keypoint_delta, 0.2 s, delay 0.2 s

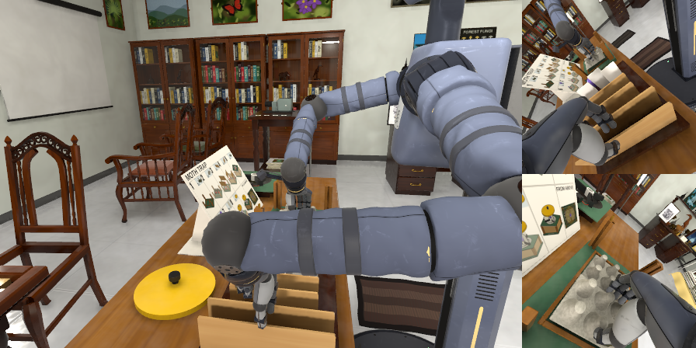R 101 447 943, 0 100 0, 27 0 96, 59, tips 14 9 124, 21 86 125, 3 81 125, -12 79 122, -28 90 109. L -4 382 426, 0 100 0, -19 0 -98, 19, tips 15 -30 124, 24 -64 126, 6 -64 125, -10 -40 66, -21 -39 60. Base. Camera 501, -1 30 95, 100 2 0

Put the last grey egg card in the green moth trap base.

R499502499505499514496499485t500512499i499493500m500496499r500501500l500500500 L500500500499500496501500505t500501500i500501500m500500500r500500499l500500500 B500500500
